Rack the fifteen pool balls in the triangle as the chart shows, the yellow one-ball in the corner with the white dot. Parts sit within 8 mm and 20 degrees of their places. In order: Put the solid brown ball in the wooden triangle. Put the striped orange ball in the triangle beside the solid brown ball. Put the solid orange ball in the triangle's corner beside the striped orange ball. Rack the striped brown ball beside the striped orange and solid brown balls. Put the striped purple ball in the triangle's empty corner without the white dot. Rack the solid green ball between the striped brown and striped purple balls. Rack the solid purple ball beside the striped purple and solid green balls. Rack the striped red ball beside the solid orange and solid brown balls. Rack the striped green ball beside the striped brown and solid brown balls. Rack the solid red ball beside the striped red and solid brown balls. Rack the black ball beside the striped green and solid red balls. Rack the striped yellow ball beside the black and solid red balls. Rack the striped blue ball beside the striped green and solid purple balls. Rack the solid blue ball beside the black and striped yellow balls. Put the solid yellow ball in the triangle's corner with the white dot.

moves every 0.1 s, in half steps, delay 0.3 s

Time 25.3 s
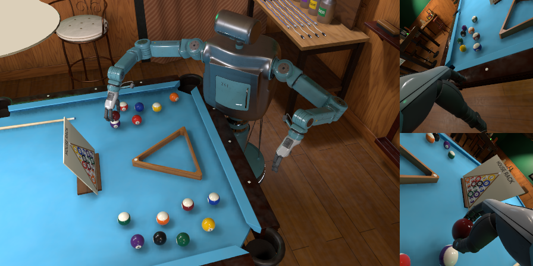C543 R400797595501599511468511406051t515513624i521579626m504579625e429750681 L598786511511599513567483572096t515512623i521394624m504394625e663756564

R564492449503486497500
R545494465501494498500
R529496478
R516496487
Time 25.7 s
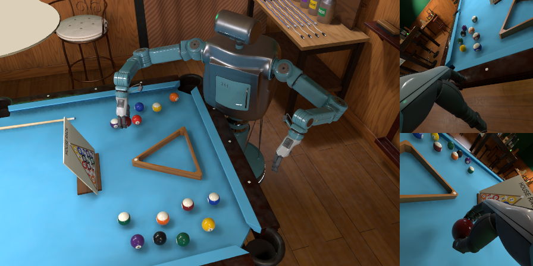C543 R416795582502599516485516403051t515513624i521579626m504579625e429754668 L598787511511599513567483572096t515512623i521394624m504394625e663756564

hold
hold
hold
B501502496
